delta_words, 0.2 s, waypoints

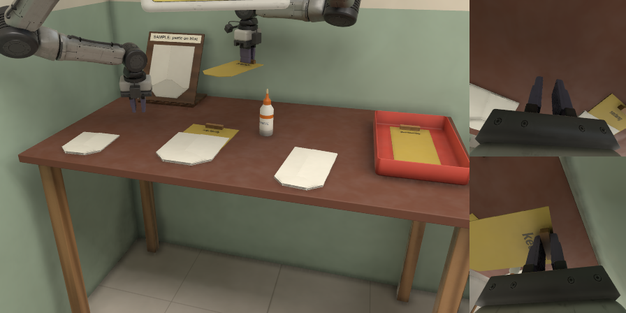R 44 336 1513, 0 100 0, 60 0 80, 13. L -318 450 1328, -3 98 20, 99 1 12, 20. Base. Camera 516, 0 43 90, 100 0 0

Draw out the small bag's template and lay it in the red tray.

R away 1 close 13 L away 1 tipaway 0 B500500431
